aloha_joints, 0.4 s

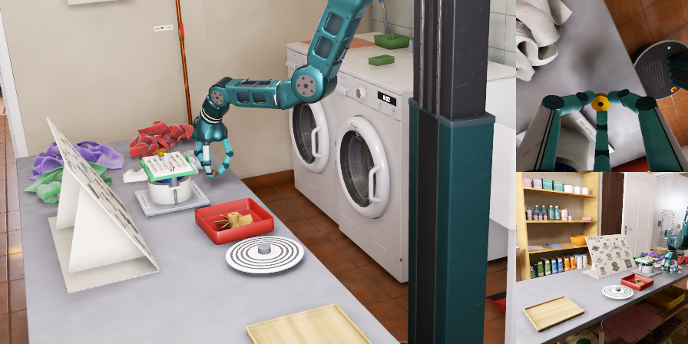R joints 42 18 70 -10 -49 -165, 418 -326 856, 0 0 -100, -59 81 0, 23, tips 0 -21 151, 16 9 152, -17 10 151. Torso joints 809. Base. Camera 625 1483 1514, -17 -92 -35, -98 20 -7
[0.734, 0.315, 1.227, -0.177, -0.860, -2.872, 0.16, 0.000, -0.021, 0.151, 0.016, 0.009, 0.152, -0.017, 0.010, 0.151, 0.809, 0.000, 0.000, 0.000]

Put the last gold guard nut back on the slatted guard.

[0.609, 0.305, 1.525, -0.184, -1.153, -2.867, 0.06, 0.000, -0.013, 0.148, 0.005, 0.002, 0.146, -0.006, 0.004, 0.146, 0.809, 0.000, 0.000, 0.000]
